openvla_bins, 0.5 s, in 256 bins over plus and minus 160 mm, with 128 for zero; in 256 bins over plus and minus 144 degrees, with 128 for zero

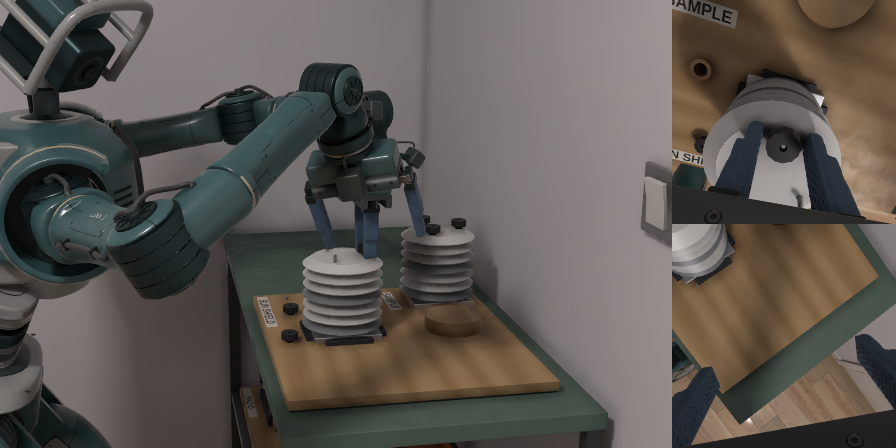R 49 10 1315, 26 81 52, 95 -13 -27, 110. L 46 35 1569, 0 97 26, 25 25 -94, 34. Base. Camera 582, 0 -97 -25

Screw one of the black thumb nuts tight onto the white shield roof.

128 128 128 128 128 128 255 128 128 129 128 89 118 78 128 128 128
